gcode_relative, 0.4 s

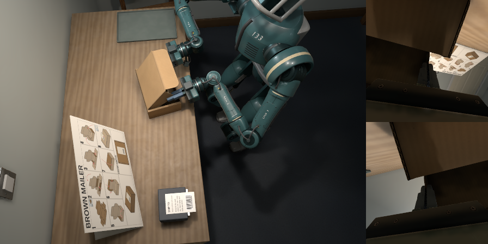R 503 -121 973, 98 -3 -20, 4 100 3, 2. L 502 89 977, 99 3 -17, -4 100 -4, 2. Base. Camera 647 688 2083, -13 -39 -91, -94 33 0

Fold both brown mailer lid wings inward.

T1 G91 G1 X-5.9 Y-2.5 Z-11.9 A-2.3 B-6.5 C3.0 S0.0
T2 G91 G1 X-4.9 Y2.6 Z-12.4 A2.3 B-6.7 C-3.0 S25.3
